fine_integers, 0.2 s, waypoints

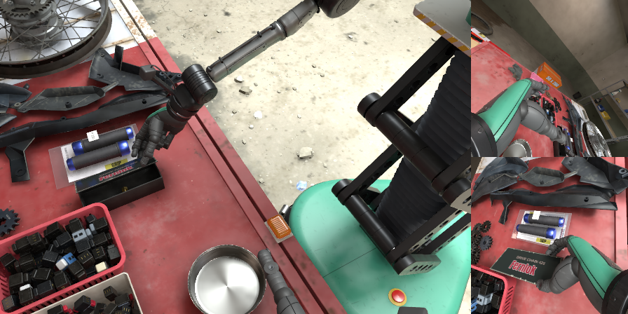R 554 -328 73, 71 40 -58, 0 -82 -57, 58, tips 16 8 125, 24 77 125, 7 84 126, -10 42 60, -21 40 55. L 574 137 359, 18 -97 -14, -97 -20 13, 96, tips 15 12 123, 21 -106 124, 4 -106 125, -13 -107 122, -28 -104 102. Camera 652 301 841, -29 -54 -79, -88 47 0
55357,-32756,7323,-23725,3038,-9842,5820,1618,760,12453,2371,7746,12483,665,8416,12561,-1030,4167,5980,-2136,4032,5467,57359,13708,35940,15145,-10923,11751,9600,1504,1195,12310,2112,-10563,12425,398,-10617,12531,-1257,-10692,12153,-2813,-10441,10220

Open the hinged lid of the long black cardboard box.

55323,-33332,7621,-22115,3787,-9130,4314,1571,1297,12449,2373,7729,12481,634,7994,12551,-1052,4193,5949,-2093,3974,5501,57365,13708,35940,15145,-10924,11753,9600,1503,1195,12310,2112,-10563,12425,398,-10616,12531,-1257,-10692,12153,-2813,-10440,10220
